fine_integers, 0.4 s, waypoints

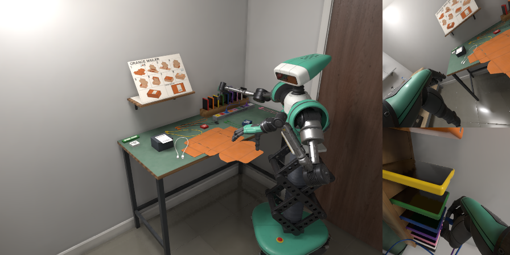R 391 -831 1018, -63 -61 -48, 69 -73 1, 0, tips 18 37 106, 18 59 108, 6 45 63, -10 43 56, -22 42 51. L 370 342 1124, 24 -13 -96, -84 46 -27, 96, tips 15 12 123, 21 -106 124, 4 -106 125, -13 -107 122, -28 -104 102. Base. Camera 552 1536 1763, 6 -91 -42, -100 -5 -4
39094,-83141,101833,22460,8865,-13258,47,1776,3654,10604,1815,5947,10770,618,4456,6300,-976,4319,5573,-2175,4192,5068,36995,34188,112388,-15213,25664,-3566,9600,1507,1200,12308,2111,-10566,12423,401,-10620,12530,-1255,-10690,12154,-2814,-10437,10222,0,0,0

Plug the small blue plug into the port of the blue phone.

39182,-83082,101911,22445,8881,-13287,0,1974,4747,10008,2116,4739,10169,618,4555,6200,-987,4333,5558,-2211,4186,5055,36985,34207,112389,-15214,25664,-3569,9600,1504,1199,12309,2112,-10566,12424,401,-10619,12530,-1257,-10691,12154,-2815,-10436,10223,-1,-15,-2
